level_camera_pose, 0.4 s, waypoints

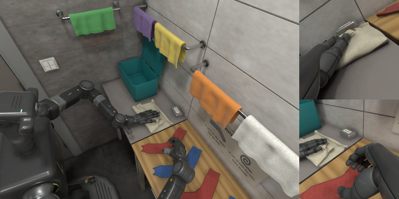R 94 826 440, -49 73 47, 60 -11 80, 47, tips 15 16 124, 21 78 125, 4 78 125, -13 78 121, -28 80 109. L -7 958 663, 48 87 9, -76 46 -45, 29, tips 56 -104 74, 27 -143 97, 4 -153 102, -18 -145 97, -40 -125 82. Base. Camera 1755, 0 73 69, 100 0 0
R523707360451573547560489580047t500500500i500500500m500500500r500500500l500500500 L498740416548587509424546455029t500500500i500500500m500500500r500500500l500500500 B500500500

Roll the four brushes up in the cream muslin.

R523706360451573547560489580047 Li500499499r499501500l500503503
